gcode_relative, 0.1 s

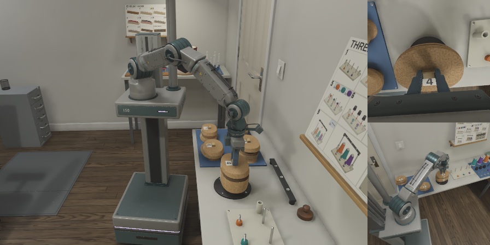R 498 490 128, 0 0 -100, 99 13 0, 27. Base. Camera 1455 407 740, -90 -12 -42, -12 99 -2

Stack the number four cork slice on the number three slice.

G91 G1 X0.0 Y0.0 Z-2.7 A0.0 B0.0 C0.0 S17.1
